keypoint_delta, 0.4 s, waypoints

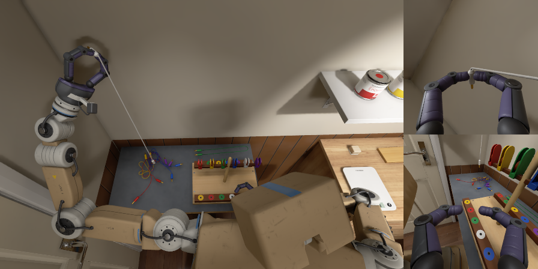R 136 854 282, -91 29 28, 29 0 96, 27, tips 0 -22 130, 0 22 131. L -260 297 460, 55 -61 57, 35 79 51, 4, tips 0 12 129, 0 -9 129. Base. Camera 1012, 0 82 57, 100 0 0

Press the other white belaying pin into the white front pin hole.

R500500500501500504499500496t500499500i500500500 L500500500498496498502504502t500484491i500527476 B500500500
